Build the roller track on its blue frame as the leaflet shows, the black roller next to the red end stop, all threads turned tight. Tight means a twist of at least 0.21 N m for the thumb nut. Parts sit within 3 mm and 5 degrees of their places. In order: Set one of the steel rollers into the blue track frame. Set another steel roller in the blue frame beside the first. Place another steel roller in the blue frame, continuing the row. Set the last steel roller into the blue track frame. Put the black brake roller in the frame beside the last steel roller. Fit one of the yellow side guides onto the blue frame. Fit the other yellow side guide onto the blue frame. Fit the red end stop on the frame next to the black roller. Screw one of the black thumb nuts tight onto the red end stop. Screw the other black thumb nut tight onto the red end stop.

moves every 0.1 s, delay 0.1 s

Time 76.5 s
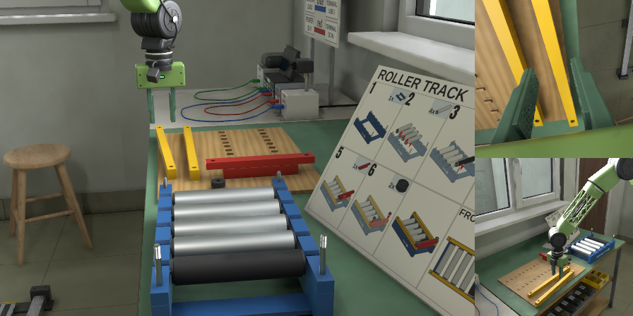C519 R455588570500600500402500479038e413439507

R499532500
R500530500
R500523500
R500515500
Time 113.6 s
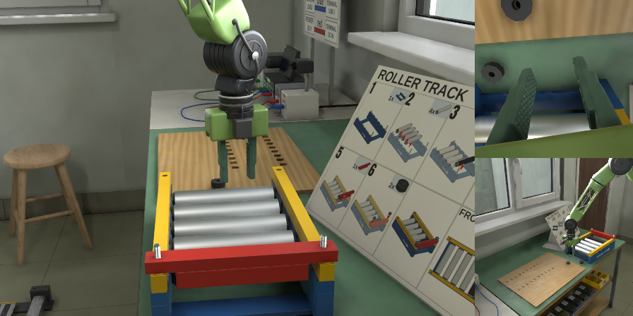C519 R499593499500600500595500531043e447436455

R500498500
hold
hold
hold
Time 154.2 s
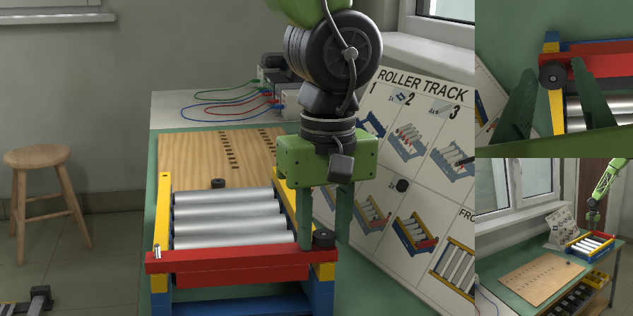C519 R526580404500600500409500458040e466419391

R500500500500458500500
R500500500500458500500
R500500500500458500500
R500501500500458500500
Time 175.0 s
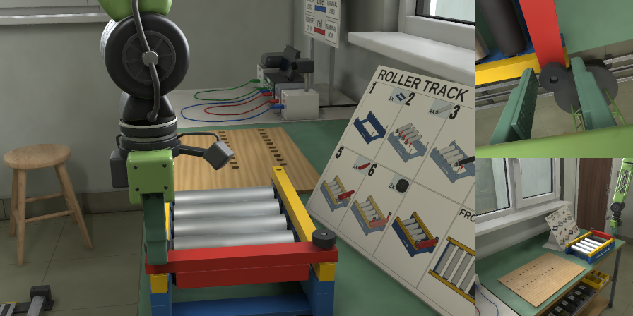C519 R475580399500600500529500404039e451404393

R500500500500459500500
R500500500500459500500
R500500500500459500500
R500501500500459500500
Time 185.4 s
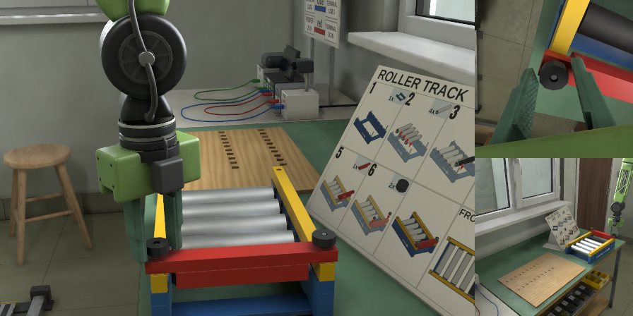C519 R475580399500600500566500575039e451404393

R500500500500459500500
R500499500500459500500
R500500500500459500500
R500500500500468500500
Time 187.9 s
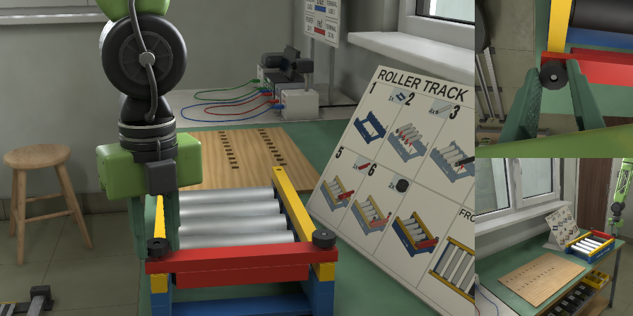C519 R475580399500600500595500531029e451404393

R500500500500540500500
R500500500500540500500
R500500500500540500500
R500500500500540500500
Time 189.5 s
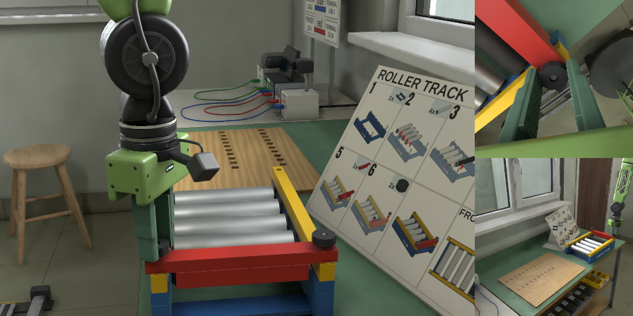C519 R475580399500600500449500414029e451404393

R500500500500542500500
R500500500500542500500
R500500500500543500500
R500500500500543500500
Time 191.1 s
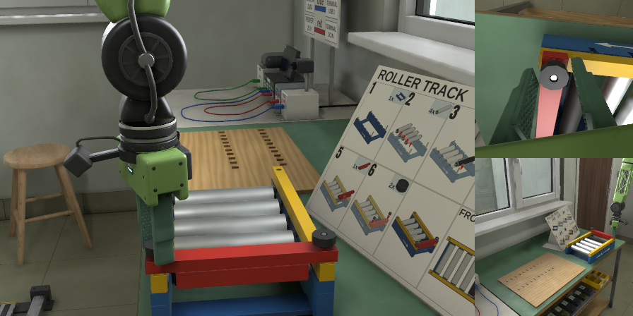C519 R475580399500600500454500589039e451404393

R500500500500478500500
R500500500500465500500
R500500500500459500500
R500500500500457500500
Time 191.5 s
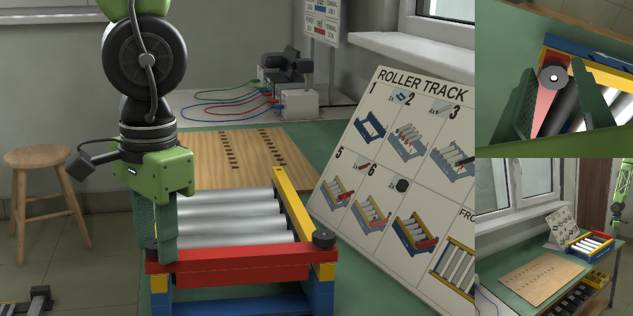C519 R475580399500600500426500567039e451404393

R500500500500457500500
R500500500500457500500
R500500500500457500500
R500500500500457500500
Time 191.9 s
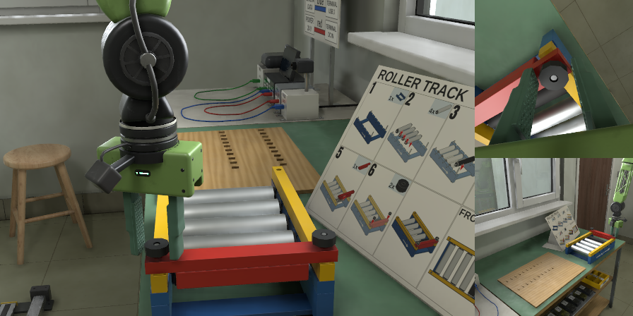C519 R475580399500600500400500510039e451404393

R500500500500457500500
R500500500500457500500
R500500500500457500500
R500500500500457500500
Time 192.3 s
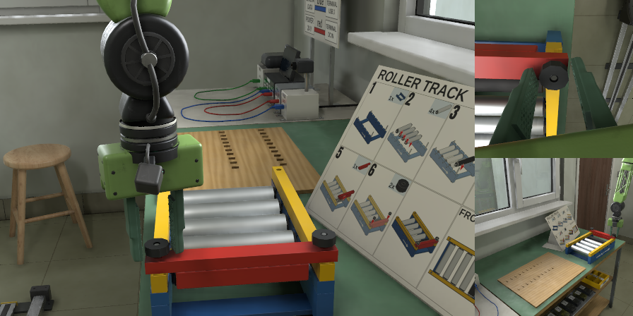C519 R475580399500600500414500448039e451404393

R500500500500457500500
R500500500500458500500
R500500500500458500500
R500500500500458500500
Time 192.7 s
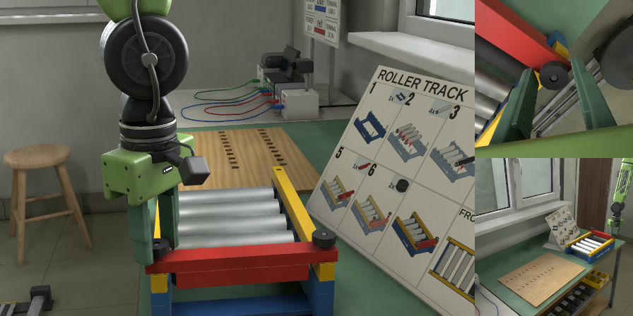C519 R475580399500600500461500408039e451404393

R500500500500459500500
R500500500500459500500
R500500500500459500500
R500500500500459500500
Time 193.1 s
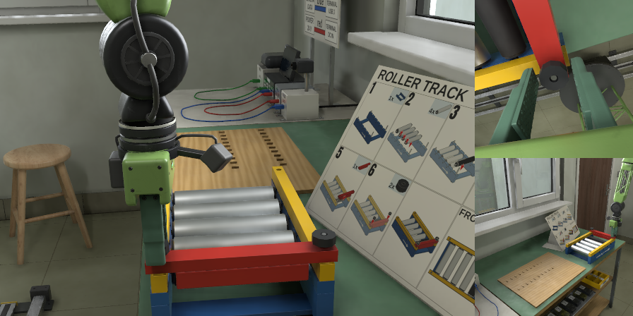C519 R475580399500600500521500402039e451404393

R500499500500459500500
R500499500500459500500
R500500500500459500500
R500501500500460500500
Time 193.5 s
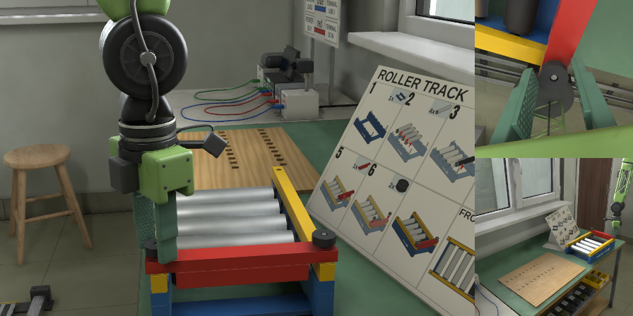C519 R475580399500600500573500432039e451404393

R500500500500460500500
R500500500500460500500
R500500500500460500500
R500500500500460500500
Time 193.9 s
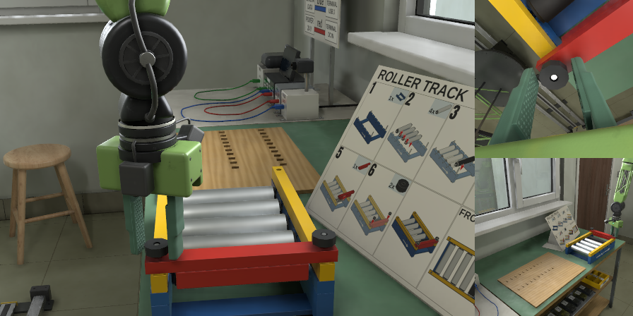C519 R475580399500600500599500485039e451404393

R500500500500460500500
R500500500500460500500
R500500500500460500500
R500500500500460500500
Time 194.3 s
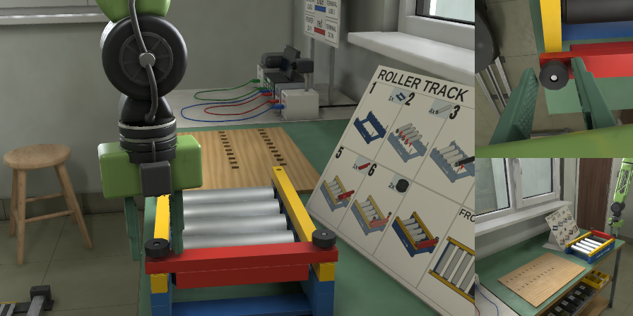C519 R475580399500600500591500543039e451404393

R500500500500460500500
R500500500500461500500
R500500500500460500500
R500500500500459500500
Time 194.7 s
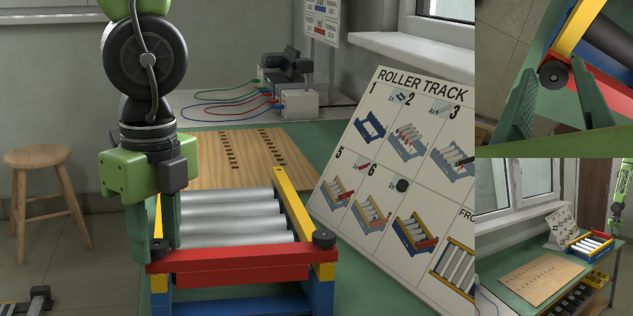C519 R475580399500600500552500586039e451404393

R500500500500459500500
R500500500500467500500
R500500500500483500500
R500500500500495500500
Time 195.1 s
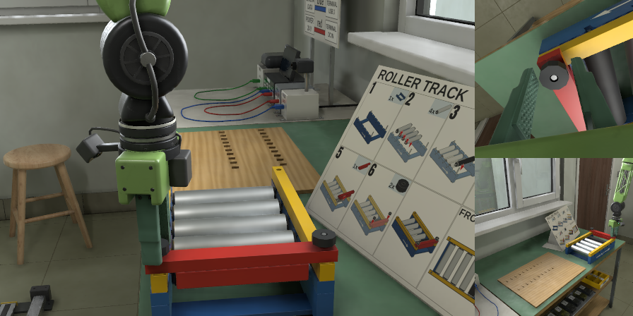C519 R475580399500600500502500600039e451404393

hold
hold
R500500500500500500461
hold
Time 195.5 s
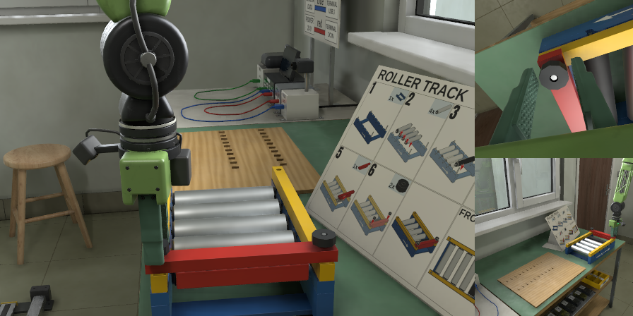C519 R475580399500600500501500600039e451404393

hold
hold
hold
hold
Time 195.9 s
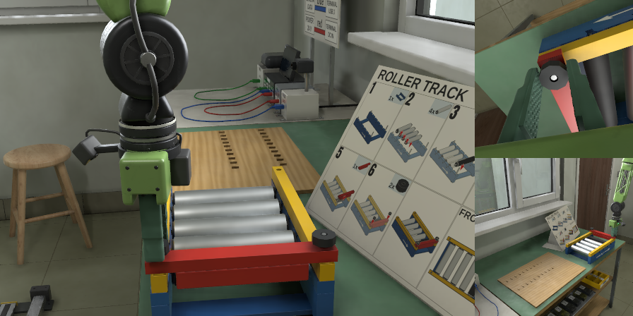C519 R475580399500600500500500600029e451404393

R500500500500508500500
R500500500500524500500
R500500500500536500500
R500500500500540500500
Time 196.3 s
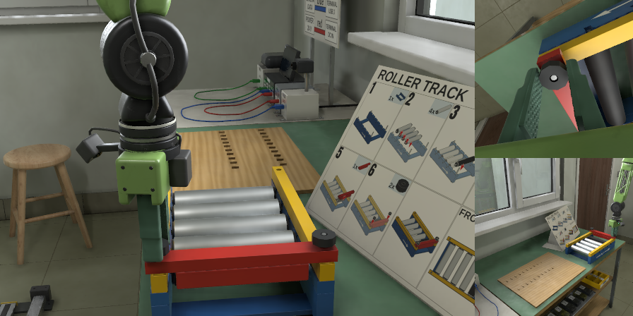C519 R475580399500600500523500597029e451404393

R500500500500541500500
R500500500500540500500
R500500500500540500500
R500500500500540500500
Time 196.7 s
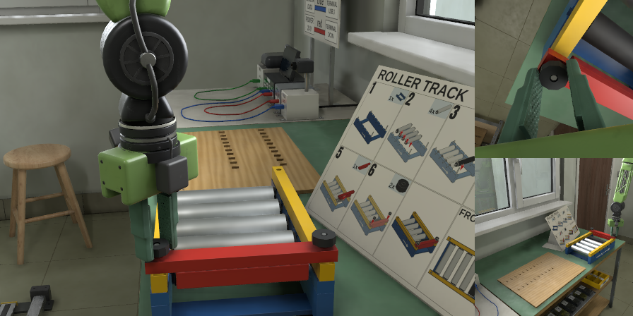C519 R475580399500600500574500568029e451404393

R500500500500540500500
R500500500500540500500
R500500500500540500500
R500500500500539500500
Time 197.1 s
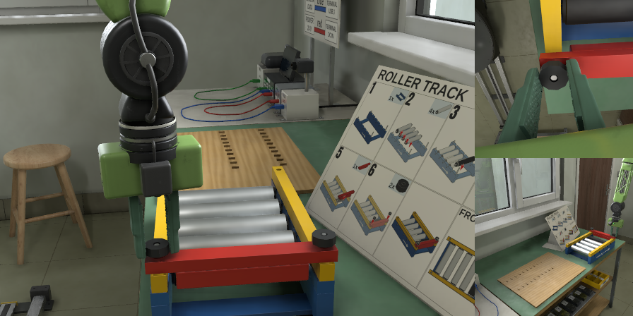C519 R475580399500600500599500515029e451404393

R500500500500539500500
R499500500500540500500
R499500500500540500500
R499500500500541500500
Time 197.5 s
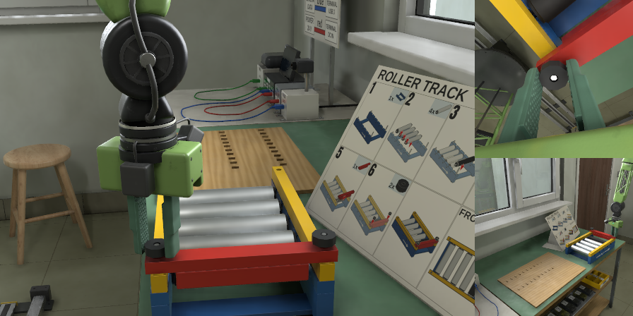C519 R475580399500600500591500458029e451404393

R499500500500541500500
R499500500500541500500
R499500500500541500500
R499500500500542500500
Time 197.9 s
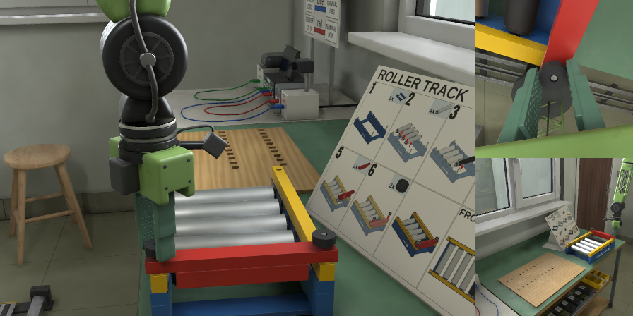C519 R475580399500600500550500414029e451404393

R499500500500542500500
R499500500500541500500
R499500500500541500500
R499500500500541500500
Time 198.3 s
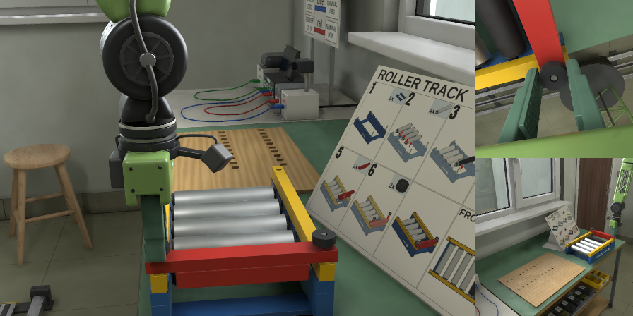C519 R475580399500600500492500400029e451404393

R499500500500542500500
R499500500500542500500
R499500500500542500500
R499500500500543501500
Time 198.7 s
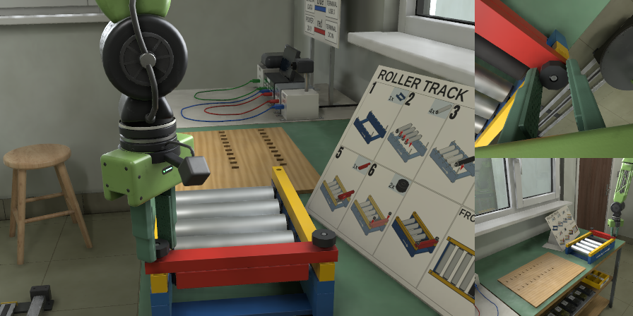C519 R475580399500600500436500424029e451404393

R499500500500543501500
R499500500500543500500
R499500500500543500500
R499500500500543500500
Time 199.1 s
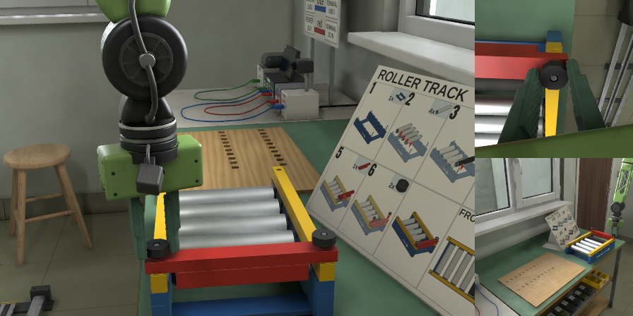C519 R475580399500600500403500477029e451404393

R499500500500543500500
R499500500500543501500
R499500500500543501500
R499500500500542500500
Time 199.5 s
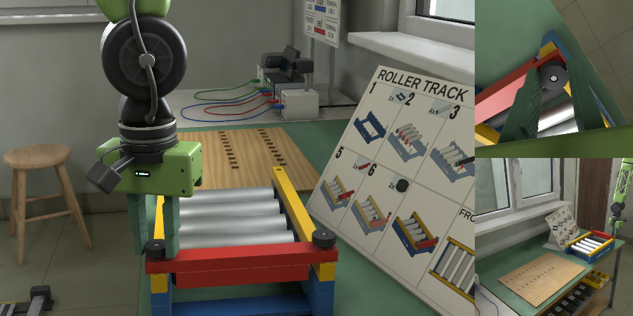C519 R475580399500600500408500539029e451404393

R499500500500542500500
R499500500500542501510
R499500500500531501500
R500500500500514500500
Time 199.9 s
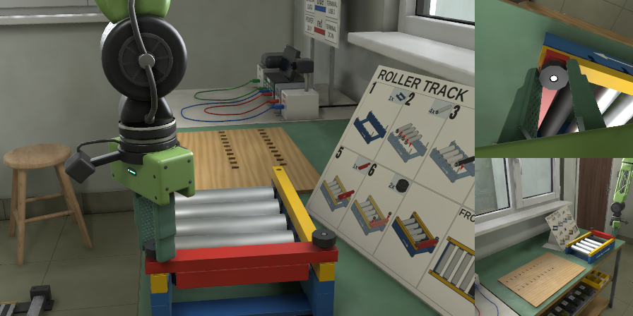C519 R475580399500600500447499585037e451404393

hold
hold
R500500500500489500500
R500500500500472500500
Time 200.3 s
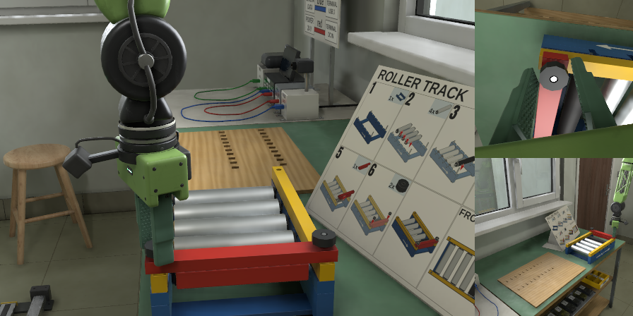C519 R475580399500600500451500587039e451404393

R500500500500461500500
R500500500500458500500
R500500500500458500500
R500500500500457500500
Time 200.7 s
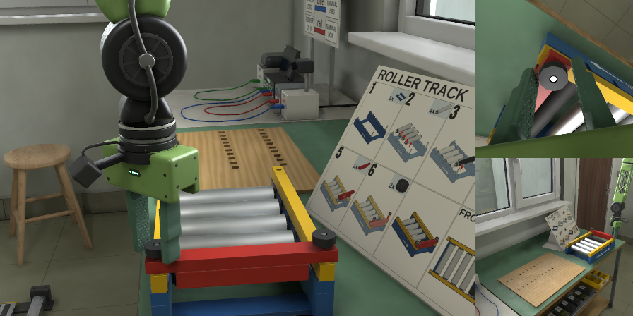C519 R475580399500600500412500548039e451404393

R500500500500457500500
R500500500500458500500
R500500500500458500500
R500500500500458500500
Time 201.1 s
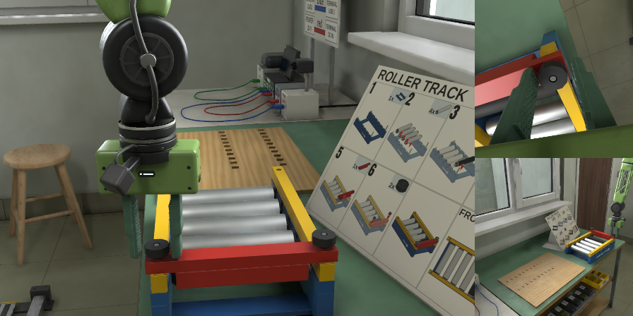C519 R475580399500600500401500487039e451404393

R500500500500458500500
R500500500500458500500
R500500500500457500500
R500500500500457500500
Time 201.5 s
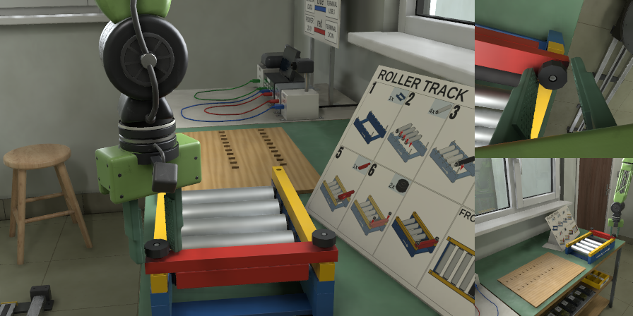C519 R475580399500600500427500431039e451404393

R500500500500458500500
R500500500500458500500
R500499500500458500500
R501499500500458500500
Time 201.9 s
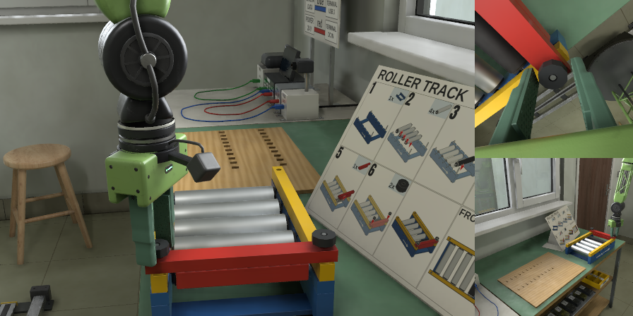C519 R475580399500600500482500402039e451404393

R500500500500458500500
R500501500500459500500
R500500500500459500500
R500500500500459500500
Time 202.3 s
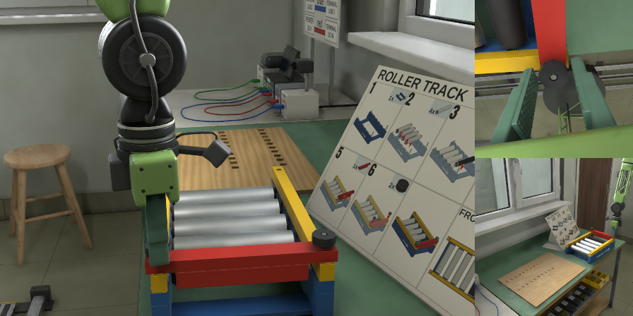C519 R475580399500600500542500409039e451404393

R500500500500459500500
R500500500500459500500
R500500500500460500500
R500500500500466500500
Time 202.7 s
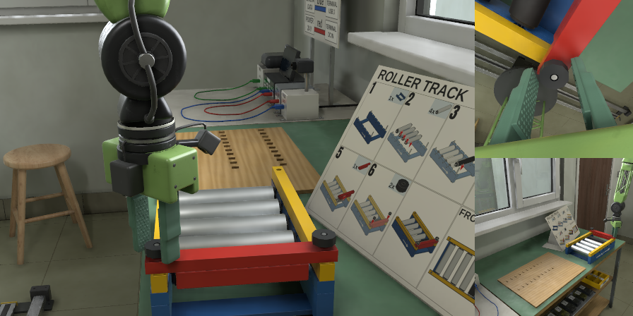C519 R475580399500600500586500449039e451404393

R500500500500481500500
hold
hold
R501500500500500500461
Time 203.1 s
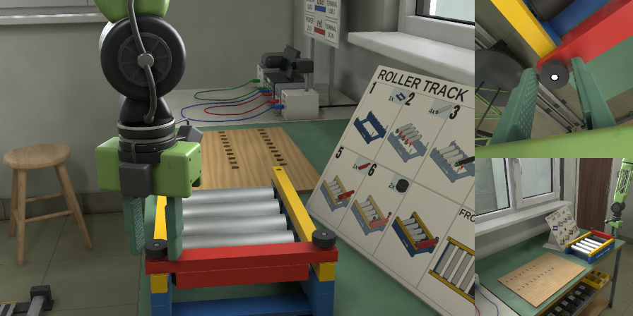C519 R475580399500600500596500471039e451404393

hold
R500500500
hold
R499500500500501500500
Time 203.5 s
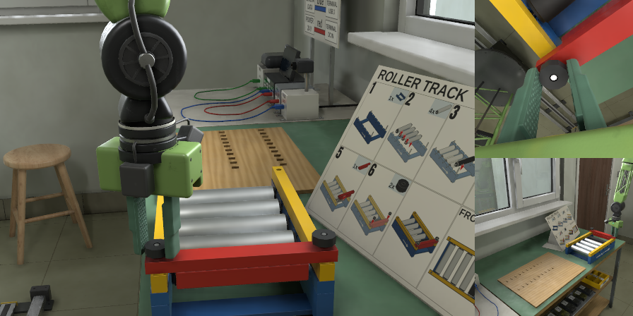C519 R475580399500600500596500472029e451404393

R500500500500513500500
R500500500500529500500
R500500500500538500500
R500500500500541500500
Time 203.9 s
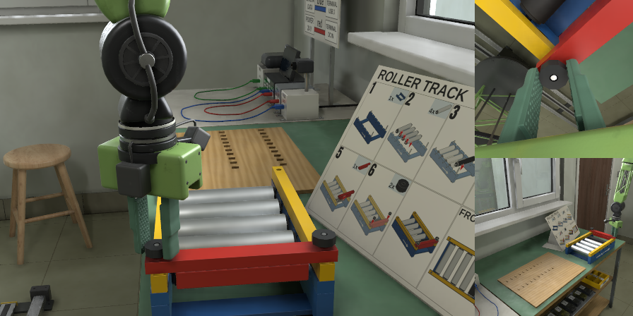C519 R475580399500600500585500447029e451404393

R500500500500542500500
R500500500500542500500
R500500501500541500500
R500500501500541500500
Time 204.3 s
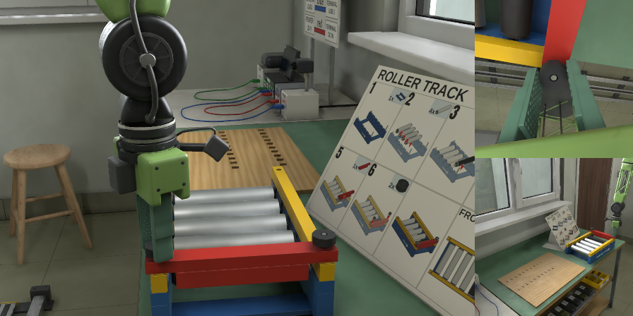C519 R475580399500600500538500408029e451404393

R500500500500542500500
R500500500500542500500
R500500500500542500500
R500500501500542500500
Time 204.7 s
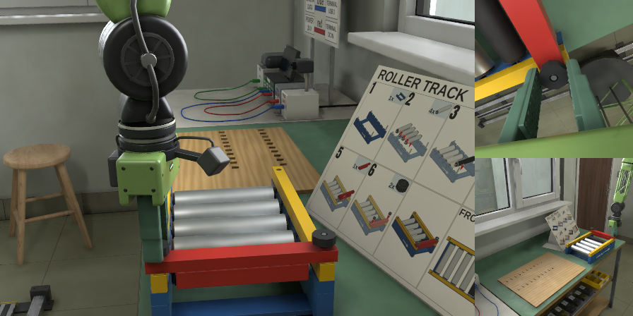C519 R475580399500600500478500402029e451404393

R500500501500541500500
R500500500500542500500
R500500500500543500500
R500500500500543500500
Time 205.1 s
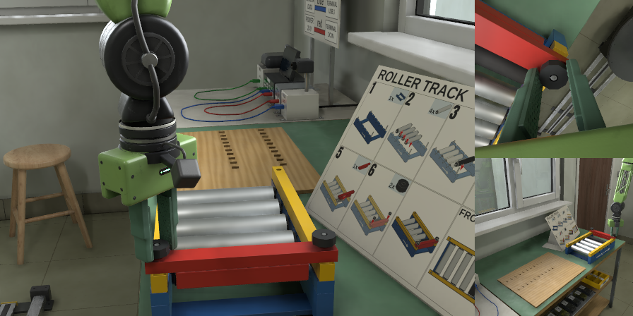C519 R475580399500600500425500434029e451404393

R500500500500543500500
R500500500500544500500
R500500500500544500500
R500500500500544500500
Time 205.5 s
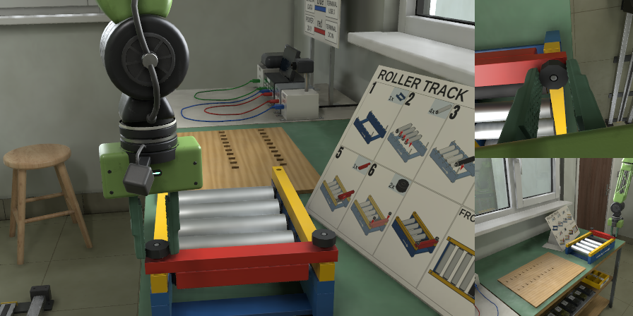C519 R475580399500600500400500491029e451404393

R500500500500538500500
R500500500500523500500
hold
hold
